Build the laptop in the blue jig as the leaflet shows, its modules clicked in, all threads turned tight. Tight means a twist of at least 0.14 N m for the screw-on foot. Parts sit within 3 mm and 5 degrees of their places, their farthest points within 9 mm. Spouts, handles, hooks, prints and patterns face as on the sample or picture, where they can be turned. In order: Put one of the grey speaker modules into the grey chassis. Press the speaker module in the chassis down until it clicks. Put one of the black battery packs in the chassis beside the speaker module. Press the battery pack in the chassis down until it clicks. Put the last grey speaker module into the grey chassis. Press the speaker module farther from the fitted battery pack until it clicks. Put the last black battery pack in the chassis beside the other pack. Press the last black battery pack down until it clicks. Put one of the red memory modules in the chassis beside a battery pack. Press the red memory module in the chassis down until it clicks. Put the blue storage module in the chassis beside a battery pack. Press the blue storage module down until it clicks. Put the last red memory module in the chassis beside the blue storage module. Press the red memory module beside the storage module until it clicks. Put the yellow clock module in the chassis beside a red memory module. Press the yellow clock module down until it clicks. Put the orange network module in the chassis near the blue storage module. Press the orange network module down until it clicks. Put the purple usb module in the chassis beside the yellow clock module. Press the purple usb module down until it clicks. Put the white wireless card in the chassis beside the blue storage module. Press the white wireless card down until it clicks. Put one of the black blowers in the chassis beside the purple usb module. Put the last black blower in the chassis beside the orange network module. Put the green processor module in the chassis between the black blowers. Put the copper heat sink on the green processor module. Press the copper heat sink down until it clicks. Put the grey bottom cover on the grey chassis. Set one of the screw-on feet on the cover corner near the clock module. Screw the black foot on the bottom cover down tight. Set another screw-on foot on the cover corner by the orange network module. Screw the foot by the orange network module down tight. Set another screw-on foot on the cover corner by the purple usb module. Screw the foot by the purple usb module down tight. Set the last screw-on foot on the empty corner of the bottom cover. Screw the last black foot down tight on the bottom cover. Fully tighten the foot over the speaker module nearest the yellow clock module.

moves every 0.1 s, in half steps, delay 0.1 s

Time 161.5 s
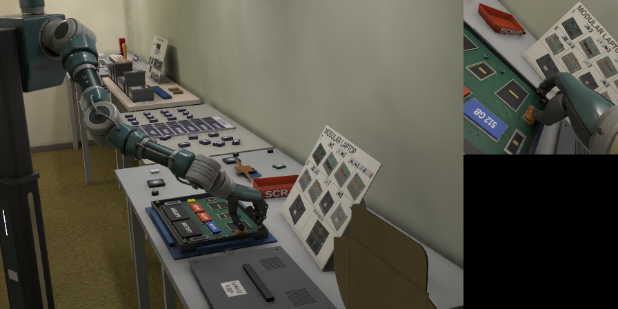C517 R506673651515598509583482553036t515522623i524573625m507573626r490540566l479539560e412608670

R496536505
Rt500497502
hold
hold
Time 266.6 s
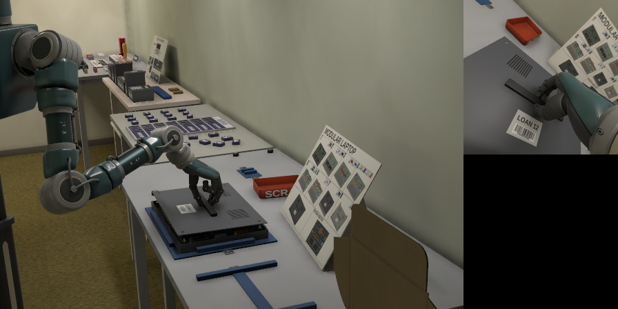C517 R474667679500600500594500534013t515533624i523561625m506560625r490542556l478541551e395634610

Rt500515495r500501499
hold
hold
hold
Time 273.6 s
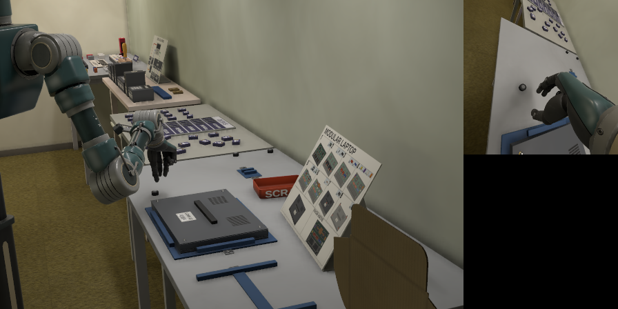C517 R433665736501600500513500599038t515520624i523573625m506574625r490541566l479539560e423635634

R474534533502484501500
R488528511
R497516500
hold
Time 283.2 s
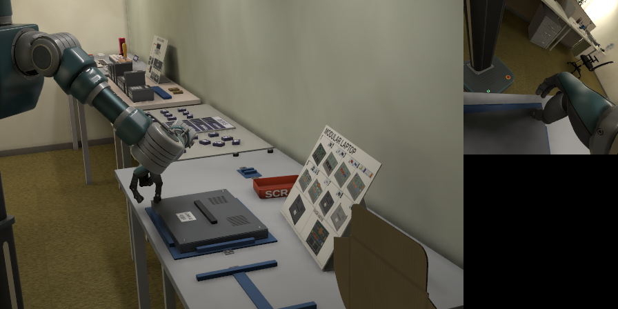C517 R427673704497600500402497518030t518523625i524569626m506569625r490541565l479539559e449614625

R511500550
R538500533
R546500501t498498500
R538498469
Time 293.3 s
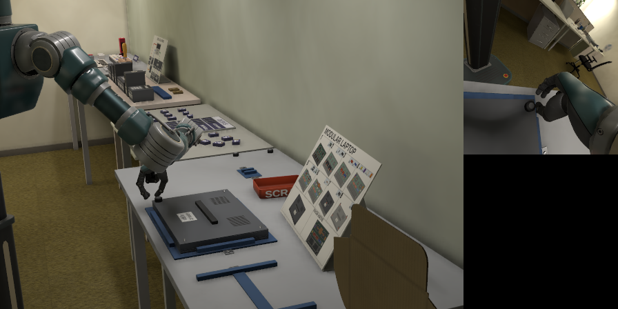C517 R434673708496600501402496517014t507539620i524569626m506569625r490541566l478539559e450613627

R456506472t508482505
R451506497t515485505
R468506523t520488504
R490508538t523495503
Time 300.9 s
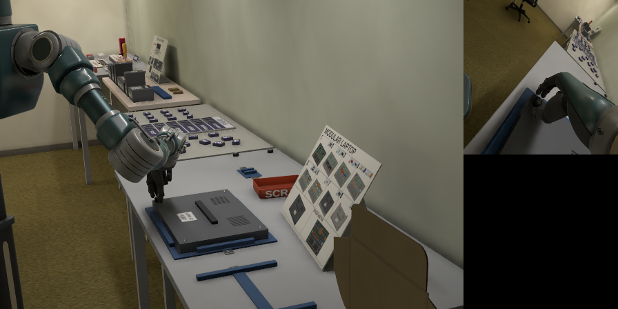C517 R436672706498600503456497590030t515524625i523569626m507570625r490540566l478539560e440611604

R499502502498500499500t500504500i500495500m500496500
R500506503t500506500i500494500m500495500
R499506504i500494500m500495500
R499504502t499505500i500496500m500495500
Rt500507498i500495499m499496499l501501499
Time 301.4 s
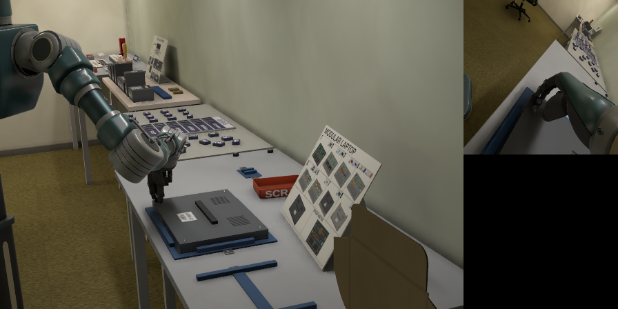C517 R437673706499600502456498590020t515529625i523563626m507564625r490540566l478539560e440612605

R498502499t501520493i499490496m499492496r500500498l501501498
Rt503528488i498485494m499488494r500500497l501500497
Rt502524491i498488495m500490495l501500497
Rt502524491i498486496m500489496r500500497
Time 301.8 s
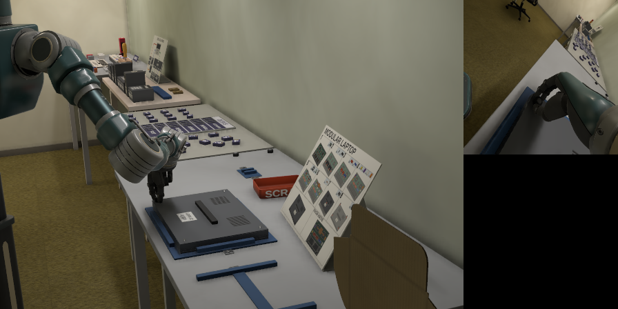C517 R437673706499600502456498590015t516532624i524562625m506562624r490540563l479539557e440612605

Ri497486495r500500497l501500497
Rt502523491m500490496
Rt502520493i497489496m500492497r500500497l500500498
Rt501518494i498490497m500493497r500500497l500500498
R497500500500508500500t501515495i499491497m500494498l500500498e488508496
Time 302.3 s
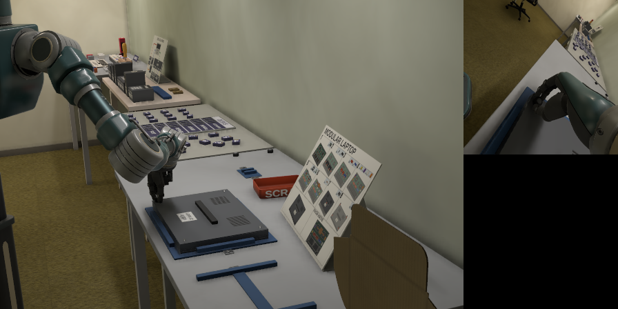C517 R437673706499600502456498590015t516532624i523561625m506562625r490540560l479539554e440612605

R497500500500526500500t501514496i499492498m500495498r500501498l500501498e470516486
R497500500500540500500t501513496
R497500500500546500500
R498502499498546499500t503512497i498493498m499495498r499501499l500501499
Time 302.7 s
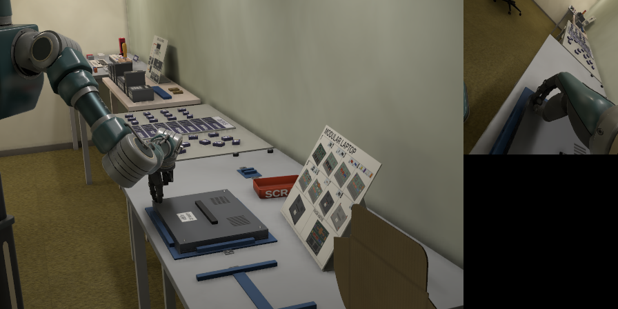C517 R436673706499600502474498596016t513531624i524561626m507563625r491540557l479540552e432616602

R498502499498546499500t505512497
R498502499498544499500t507511497i498494498r499501499l500501499
R498502499500544500500r500502499e415542503
R500502500500540500500
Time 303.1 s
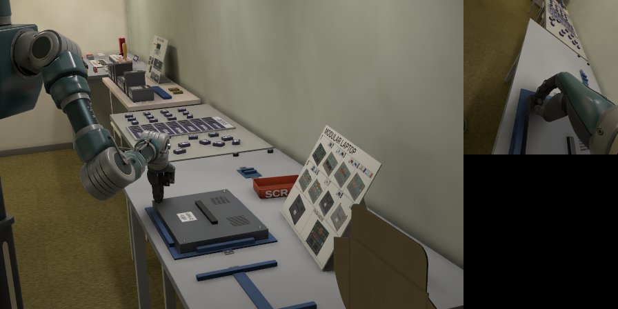C517 R436673706500600502504498600016t512532624i524561625m506564625r490541556l478541551e418624601

R500502500498530499500t508512497m500493497
R501502498498520499500t508513496i498493497m500492496
R500500500500492500500m500491496
hold
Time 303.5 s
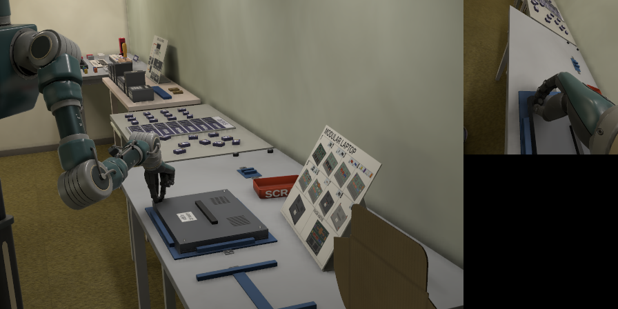C517 R436673706500600502523498597015t514532624i524560625m506565625r490543556l478541551e410627602

Ri499494498
hold
hold
R500498500t502506499i499497499m500495499
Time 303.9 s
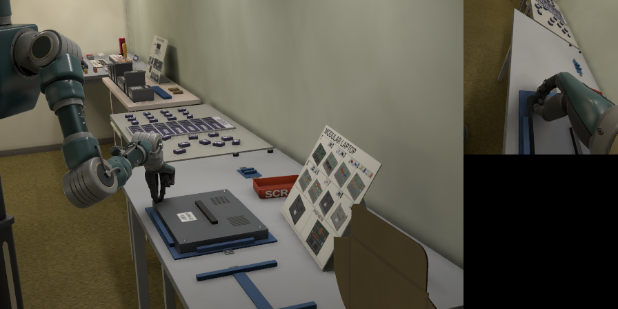C517 R436673706500600502516498599015t516533624i524560625m506565625r490543556l478541551e413626602

R500496500t499500500i499500500m500499500
R500494500t500499500i500501500m500501500
R500494500t500499500i500502500m500501500
R500494500t501498500i500502500m500502500
R499492502t500497500i499502500m500502500
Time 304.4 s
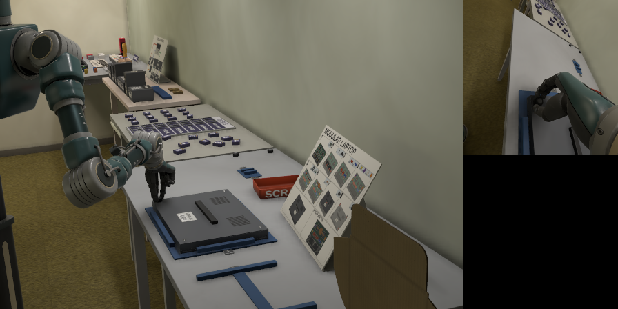C517 R436673706500600502516498599019t515531624i524563625m507567625r490543556l478541551e413626602

Rt500496500i499503500m500504500
Rm500501499
Rt500497500i500504500r500498503l501498502
Rr500498506l500498505
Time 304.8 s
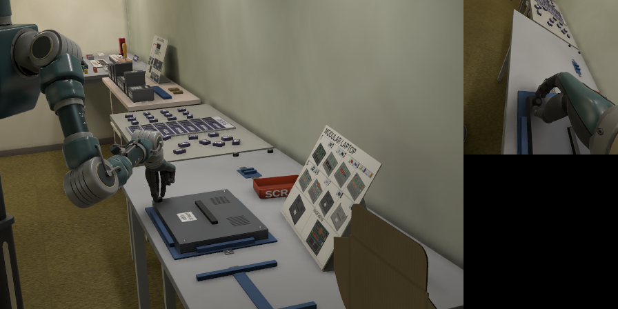C517 R436672706500600502516498599026t515527624i523566625m507569625r490543556l478541551e413626602

Rt500498500m500500501r500498506l500499504
Rm500501501r500500503l500499503
Rr500500502l500500502
R498494499r500500502
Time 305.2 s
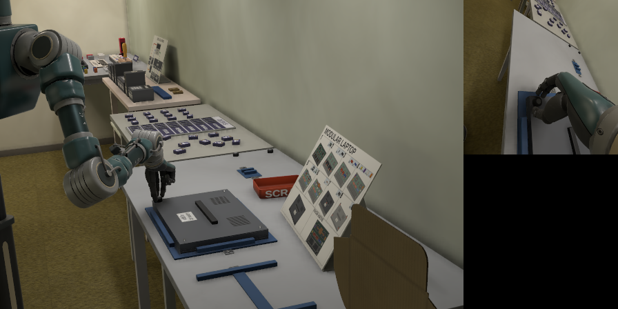C517 R436672706500600502516498599029t515525624i524569625m507569625r490540562l478539555e413626602

R498488499t500496501i500503500m500503500r500499503l501500502
R501480498500504500500t500495501i500504500m500504500r500500502l501500502
R508476496500510500500t500496500i500504500r500500502
R527472489500526500500l500500502
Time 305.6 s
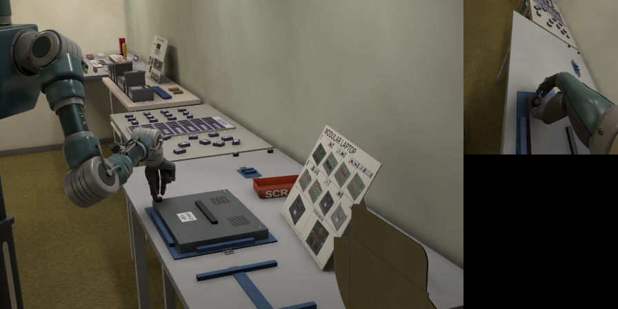C517 R437669706500600502518498598036t515521625i524572625m507572626r490540565l479539558e413626602

R546472478500542500500r500500501
R559478471500552500500
R564486469500554500500
R566492469500556500500
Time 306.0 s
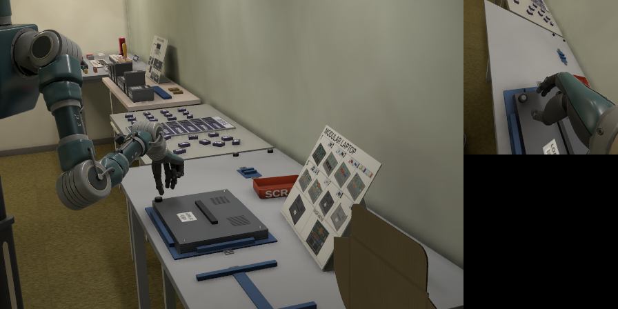C517 R447664702500600503545497589038t515521624i524573625m507573626r490540566l479539559e406629603

R566494469498556499500
R564496472498552499500
R559498475497546500500
R543498481500532500500
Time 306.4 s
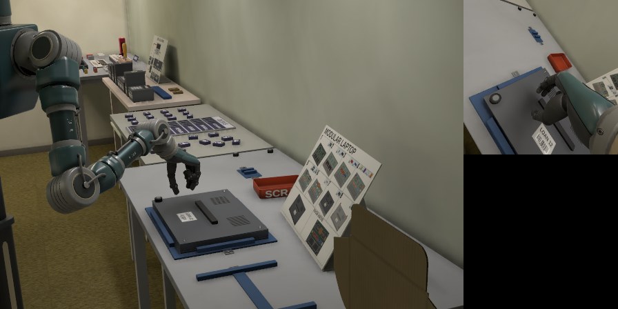C517 R460663696501600503575497566038t515521624i524573625m507573626r490540566l479539559e400634610

R527498489500516500500
R512498494
R504498498498500499500
hold
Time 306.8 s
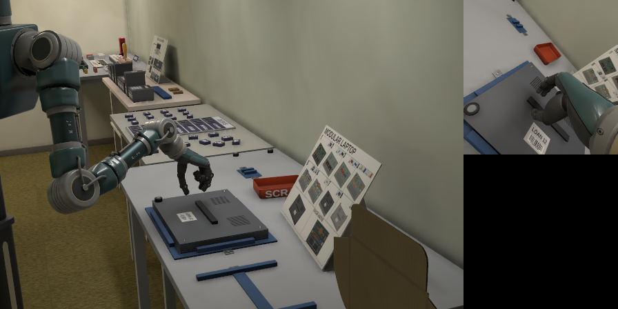C517 R466663694501600503582498558038t515521624i524573625m507573626r490540566l479539559e400634611

hold
hold
B502500500
B508501500
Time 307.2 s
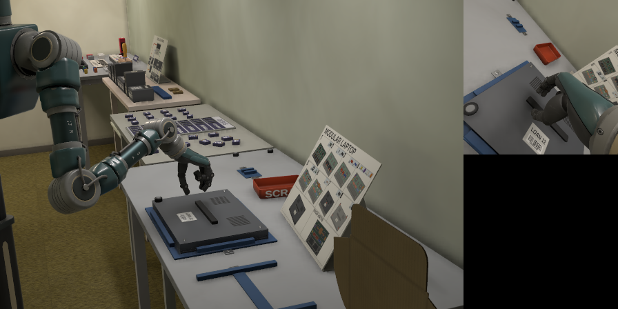C517 R466662694501600502581498558038t515521624i524573625m507573626r490540566l479539559e400634611

B518502500
B529503500
B538504501
B546505501
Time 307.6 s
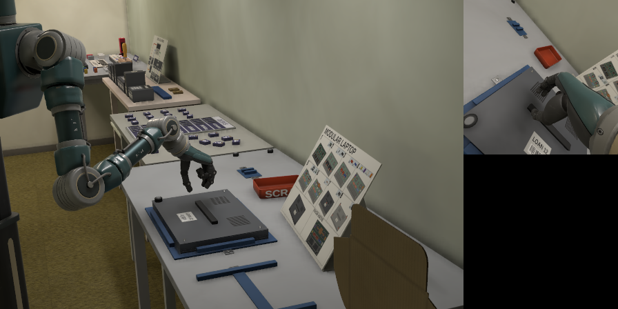C517 R469662703501600502581497558038t515521624i524573625m507573626r490540566l479539559e404634621

B552505501
B557505500
B561506500
B563507500
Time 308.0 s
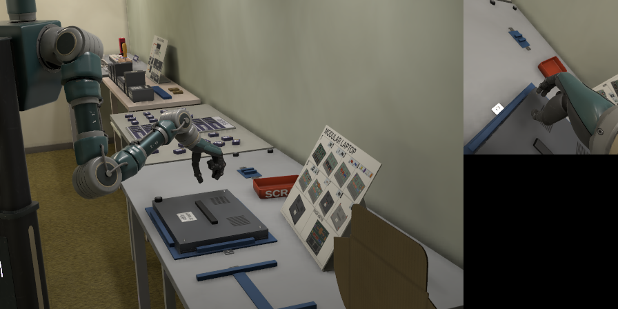C517 R477662724501600502581497558038t515521624i524573625m507573626r490540566l479539559e411634642

B564507500
B563506500
B561506500
B557506501
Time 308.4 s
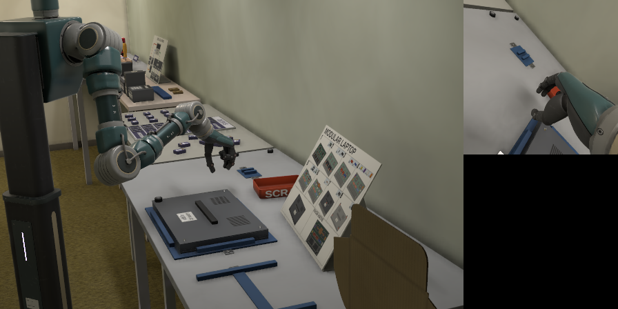C517 R485663749501600502581498558038t515521624i524573625m507573626r490540566l479539559e419634666

B551506501
B545505500
B537503500
B528502500
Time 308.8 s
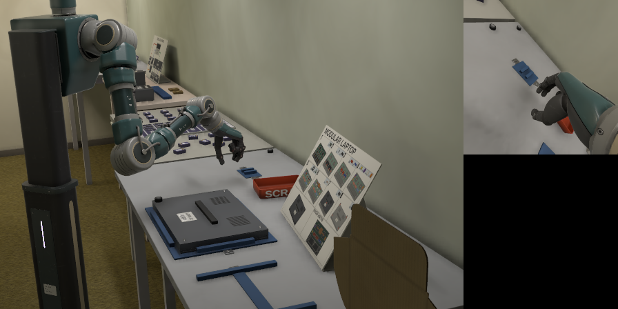C517 R491663767501600502581498558038t515521624i524573625m507573626r490540566l479539559e426634684

B518502500
B509501500
R494498498
hold
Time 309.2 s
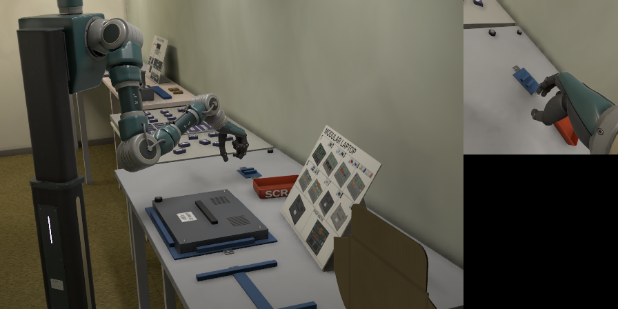C517 R492662772501600502581498558038t515521624i524573625m507573626r490540566l479539559e427634689

hold
hold
hold
R508500496500502500500
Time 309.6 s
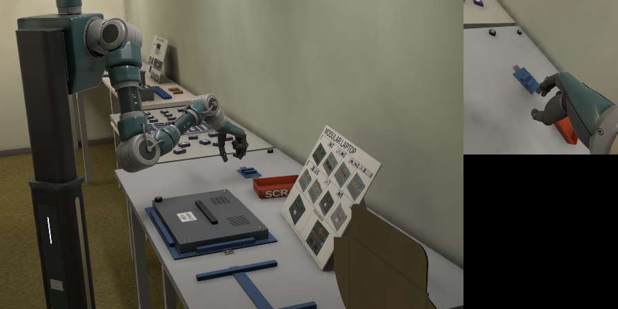C517 R492663772501600502581498558038t515521624i524573625m507573626r490540566l479539559e427634689

R522500489500506500500
R543500478500522500500
R559502471500536500500
R569502466499548502500
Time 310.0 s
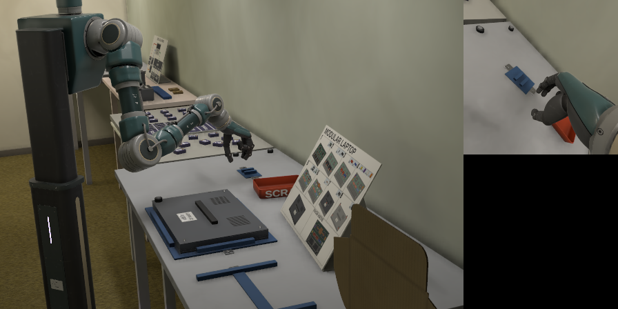C517 R500663768501600502588498547038t515521624i524573625m507573626r490540566l479539559e428635692

R573502464497552500500
R576502463497556500500
R576502463497556500500
R576502463498556499500
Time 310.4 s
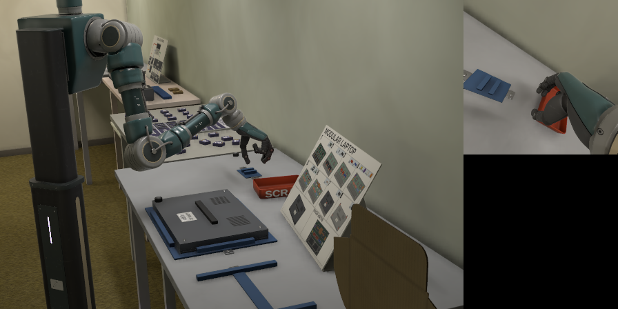C517 R516663761501600501599499511038t515521624i524573625m507573626r490540566l479539559e432639703

R576502463498554499500
R576502463499554502500
R576500463499554502500
R576502463497556500500e560488553
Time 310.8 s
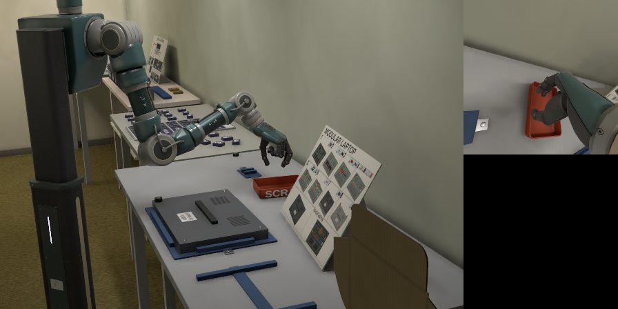C517 R532664753500600501596500473038t515521624i524573625m507573626r490540566l479539559e440639716

R574504465498554499500
R573508464498554499500
R572512465500552500500
R562522471499546502500
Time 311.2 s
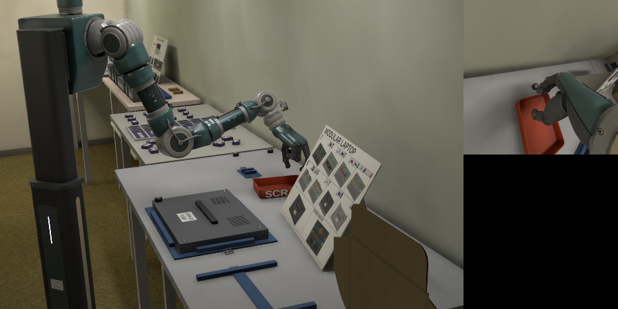C517 R548666746500600500579500439038t515521624i524573625m507573626r490540566l479539559e453634726

R547530476499534502500
R525532484498518499500
R509524492
hold
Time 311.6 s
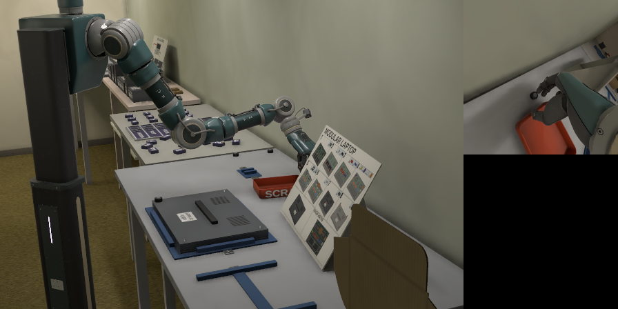C517 R555672743500600500568500427038t515521624i524573625m507573626r490540566l479539559e459631731

hold
R497500500
R497500500500500500500
hold
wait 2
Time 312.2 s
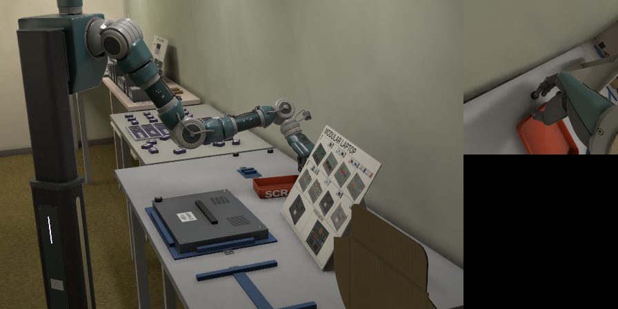C517 R555672743500600500568500427037t515521625i524573625m507573626r490540566l479539559e459631731

Rt500499501
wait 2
R503498493500502500500
R508498486
R512506482500504500500t501499500
R514514483t501500500
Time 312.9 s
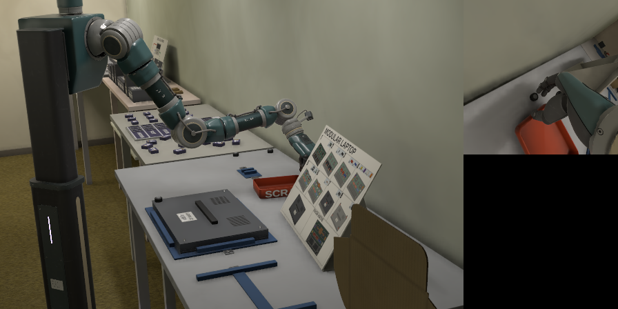C517 R557673741499600500567500426039t515520625i524573625m507573626r490540566l479539559e460630730

R515524481500504497500
R514528483500504497500
R504528488
R499522494t500505500i500497500m500497500
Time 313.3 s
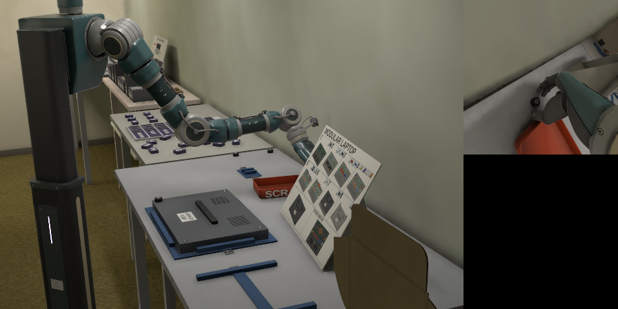C517 R560678738500600500565500424039t515520625i524573625m507573626r490540566l479539559e463629730

R496514499500500500500t500507500i500495500m500494500
R497506500i500495500
Rt499506500i500495500m500494500
Rt500506500i500495500m500494500
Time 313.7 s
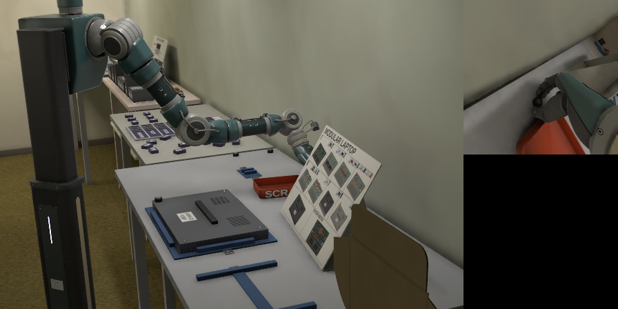C517 R560680738500600500565500424027t515526625i524569625m507567626r490540566l479539559e463629731

Rt500506500i500495500m500494500
Rt500507499i500495500m500494500
Rt500508499i500495500m500494500
Rt500503499i500495500m500499499
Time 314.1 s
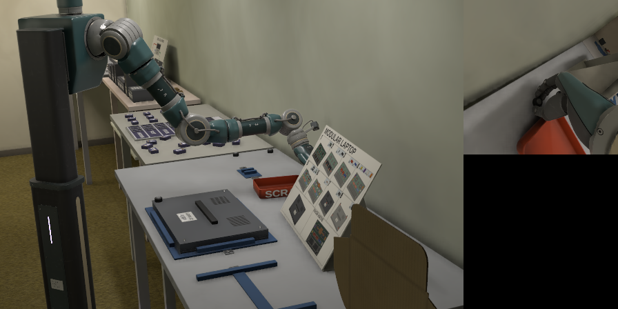C517 R560680738500600500565500424018t515529625i524563626m507562626r490540566l479539559e463628731

hold
Rt500508498i500498499m500496498
Rt501513497i499497499m499493498r500500497l500500498
Rt501515496i499496498m499492498l501500497
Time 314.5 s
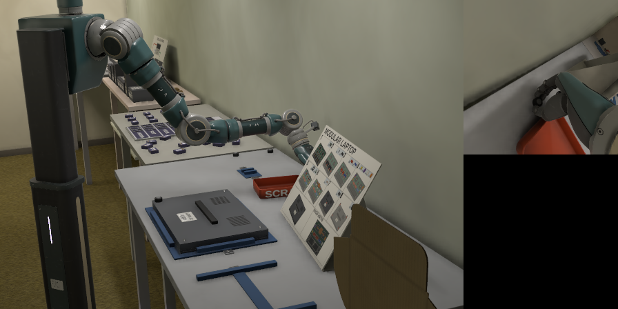C517 R560680738500600500565500424017t515529625i524561626m507562626r490540565l479539559e463628731

Rr500500497
Rt501513496i499495498r500500497l501501497
Rr500500497
hold
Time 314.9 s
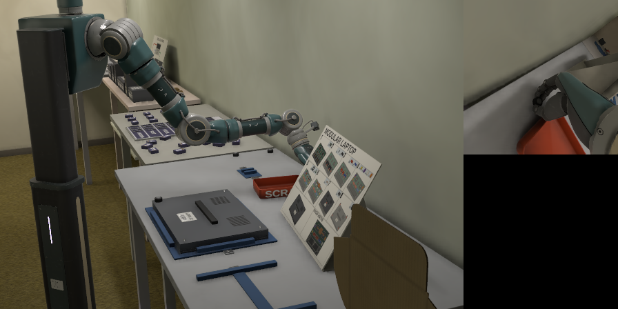C517 R560680738500600500565500424016t515530625i524562625m506561626r490540561l479540555e463629731

R496498499r500500497l500500498
R496488499
R497472497
R498448499r500501498l500501498
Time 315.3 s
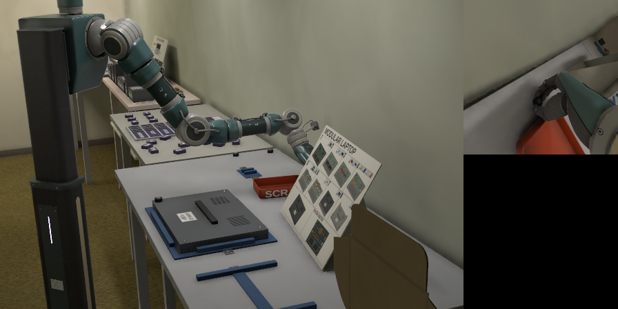C517 R560678738500600500565500424016t515531625i524562625m506561626r491540559l479540553e462629730

R497434497500496500500
R491440495500478500500
R482456491500460500500t500512497r499501499l500501499
R464472478503448500500e458524425
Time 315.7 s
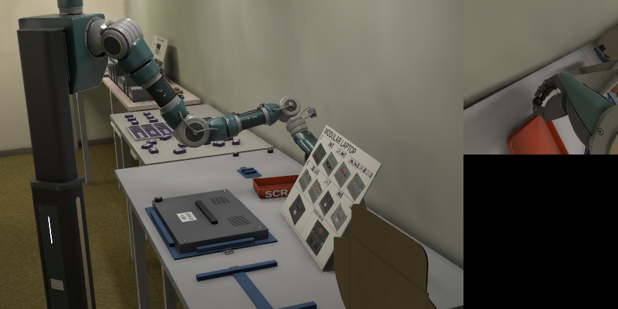C517 R559667737500600499575500434016t515531625i524562625m506561626r490541557l479541552e460630726

R448480466503444500500
R430488453501442498500r500501499
R422492447501442498500
R417496441500442500500
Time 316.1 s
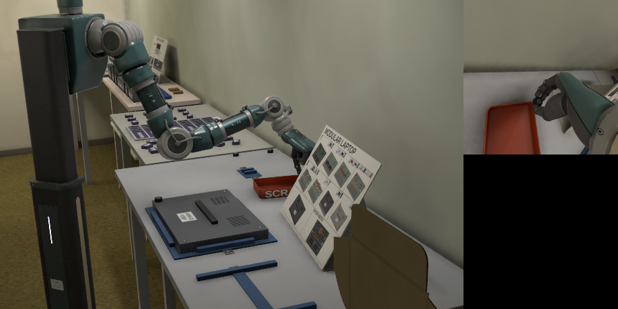C517 R546665729500600500595500469016t515530625i524562625m506561626r490542556l478542551e446635706

R418496439500442500500
R419498435500442500500
R420498430502442501500
R428498424502442501500
